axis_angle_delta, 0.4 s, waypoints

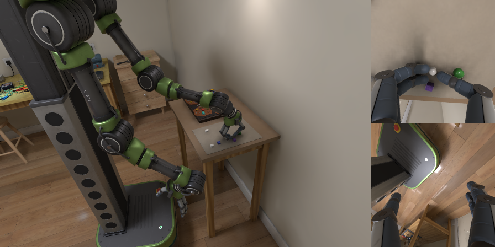R 257 -248 631, -29 8 -95, 73 -63 -28, 126, tips 0 -75 146, 12 74 147, -12 74 147. L 607 -30 783, 1 0 -100, 98 21 1, 13, tips 0 15 128, 12 -14 130, -12 -15 131. Base. Camera 329 -869 1505, 5 81 -58, 99 -12 -9

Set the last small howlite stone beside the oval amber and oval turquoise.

right position: 0.1 0.0 0.0; rotation: 0.52 -0.61 0.60 0.3
left position: -0.1 0.0 -0.3; rotation: -0.13 0.90 0.41 1.1; gripper: 0.4; thumb: 0.0 -0.4 0.1; index: 0.0 0.4 0.0; middle: 0.0 0.5 0.0
base: 0.0 0.0 0.0
